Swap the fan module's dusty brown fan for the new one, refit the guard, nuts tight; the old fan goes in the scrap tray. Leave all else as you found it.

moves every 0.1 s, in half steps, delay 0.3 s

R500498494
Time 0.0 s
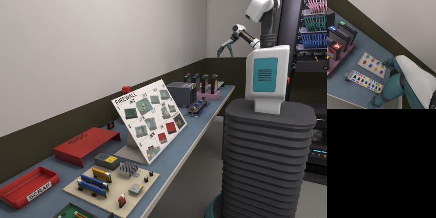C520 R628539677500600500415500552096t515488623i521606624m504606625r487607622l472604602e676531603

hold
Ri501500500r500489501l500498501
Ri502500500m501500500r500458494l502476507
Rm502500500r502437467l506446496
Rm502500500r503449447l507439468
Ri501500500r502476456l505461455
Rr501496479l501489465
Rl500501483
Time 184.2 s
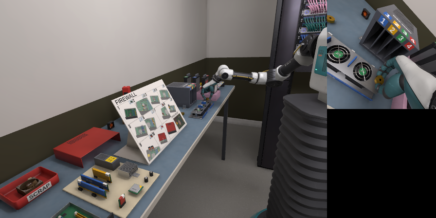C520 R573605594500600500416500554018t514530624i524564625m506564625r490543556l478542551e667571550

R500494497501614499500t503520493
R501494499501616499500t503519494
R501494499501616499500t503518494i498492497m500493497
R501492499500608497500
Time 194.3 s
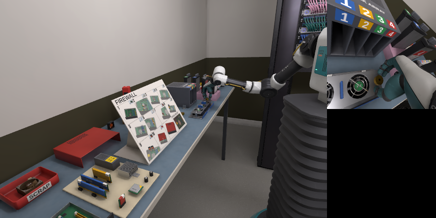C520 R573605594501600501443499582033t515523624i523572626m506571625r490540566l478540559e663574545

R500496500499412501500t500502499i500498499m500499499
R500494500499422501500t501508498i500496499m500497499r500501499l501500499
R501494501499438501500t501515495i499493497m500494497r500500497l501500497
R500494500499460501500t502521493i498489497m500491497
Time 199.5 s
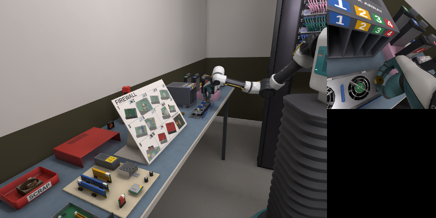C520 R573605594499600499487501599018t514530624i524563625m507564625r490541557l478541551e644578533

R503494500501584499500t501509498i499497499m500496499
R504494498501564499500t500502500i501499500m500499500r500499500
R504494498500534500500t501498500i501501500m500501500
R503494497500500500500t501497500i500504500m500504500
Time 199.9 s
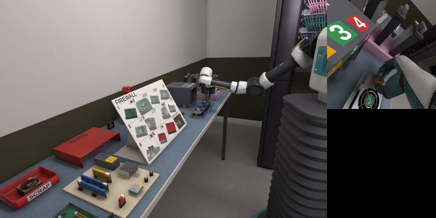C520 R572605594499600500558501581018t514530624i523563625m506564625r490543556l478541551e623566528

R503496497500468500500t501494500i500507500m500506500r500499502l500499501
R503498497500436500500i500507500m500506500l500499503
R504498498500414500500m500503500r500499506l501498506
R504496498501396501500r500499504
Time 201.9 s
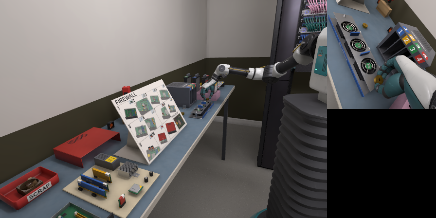C520 R573605594500600500401500485019t516531624i523566625m506564625r490540564l479539558e665560557

Rt500514496r500500497l501501498
R500494497500512500500r500500497l500500498
R500494497500528500500
R501494499500550500500t501516495i499493498r500501498l500500498
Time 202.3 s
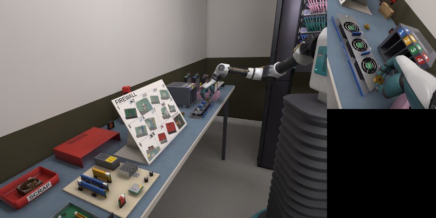C520 R573605594500600500401500485018t516531624i524565625m506563625r490540561l479540555e664560557

R501494499500570500500t502519494i499492498m500492497
R500496497501582501500t502515495i499494498m500494498r499501498
R500496497501590501500r499501499l500501499
R499496499500596500500t502516495i499493498m500494498r499501499
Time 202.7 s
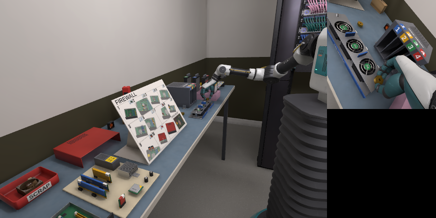C520 R573605594500600500401500510018t515531624i524565625m506563625r491541558l479540553e669562556

R499496499500608500500t502518494i498491498m500492497
R499496499500616500500t502521493m500491497r500502499l500501499
R499496499501618499500
R497496500500616497500t503520493m500492497
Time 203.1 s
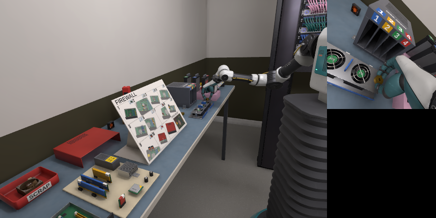C520 R573605594499600499426500567018t515531624i524565625m506563625r490542557l479541552e664573546

R497496500500616497500t503519494i499493498m500494498
R499496499500616497500t503517495i499494498m500495498
R500494500501606499500t504515495i499495498
R500494500500594500500t503512497i499497499m500496499
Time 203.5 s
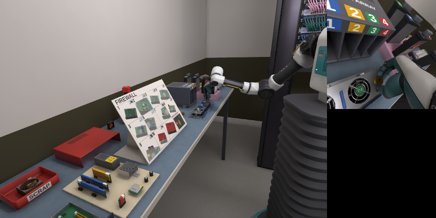C520 R573605594499600500499500600018t514530624i523564625m506562625r490543556l478542551e640577532

R501494499500572500500t502505499i500499500m500498499
R503494497499550499500t501499500i500501500m500501500
R503494497499514499500t501497500i500503500m500503500
R503496497499482499500t501496500i500505500m500504500
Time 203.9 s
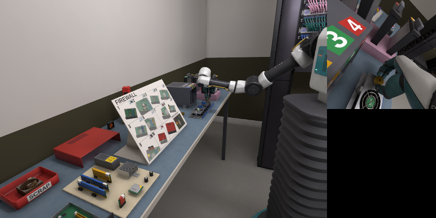C520 R573605594499600500564500577019t513530624i523564625m506563625r490543556l478542551e621565528

R503498497500448500500t501493500i500507500m500507500r500500503l500499501
R504496496500426500500t501495500i500504500r500498506l501498505
R505496497500406500500m501504500r500496505l500499504
R503496497500392500500t501500500r500498505l500499503
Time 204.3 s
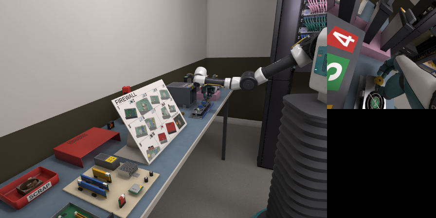C520 R572604594500600500567500574026t513526624i524568625m506567625r490543556l478542551e623566528

R503496497500386500500r500501503l500500502
R503496497500384500500r500501503
R501496499500384500500r500500502l501500502
R500496497499382501500t501501500m500499500r500499502l501499503
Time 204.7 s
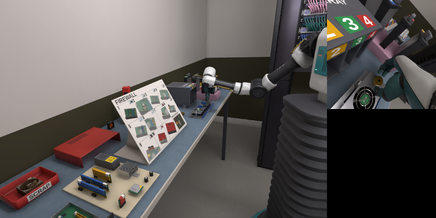C520 R573604594500600500505500600034t514522624i524571625m506572625r490540562l478540555e644578533

R500496497499388501500t500505500i500496500m500495500
R501494499499396501500
R501494499499406501500t500504500i500496500m500495500l500500501
R500494500499414501500t500504500i500496500m500495500
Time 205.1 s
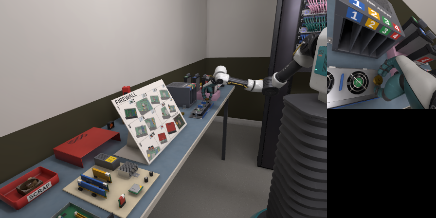C520 R573605594501600501430500571033t515523624i524571625m507571625r490541565l479539558e665572548

R500496500499418501500t500504500i500496500
R500496500499436501500t500501500i499500500m500499499
R501496499499454501500t501507498i499497499m500496498r500500499l500500499
R503496497500474500500t502516495i499493498m499493497r500500497l501500497
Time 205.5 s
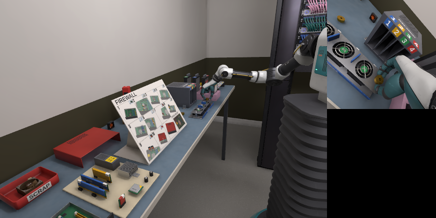C520 R573604594500600501401500514022t515528624i524566625m507565626r490540566l479539559e668562557

Rt502520493i499490497m499491496
Ri499490497r500500497l501501497
Rt501517494i499489497m500491497r500500497l501500497
Rt500512496i499491498m500494498
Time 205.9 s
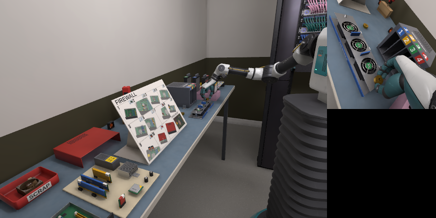C520 R573605594500600501401500485019t516531624i523566625m506564625r490540564l479539558e664560557

R500494497500506500500t501518494i499489497m500491497r500500497l500500498
R500494497500518500500t501520493i499488496m500490496l500500498
R501494499500532500500t501522492r500501497
R501494499500544500500l500501498
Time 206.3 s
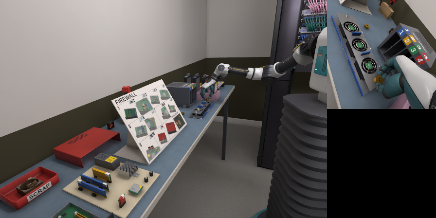C520 R573605594500600500401500485018t515531624i523565625m506563625r490540561l480539554e665560557

R501494499500552500500
R500494497500556500500t504521493r499501498
R500494497500558500500t505522493l500501499
R500494497500556500500t505523492i498489497m500490496
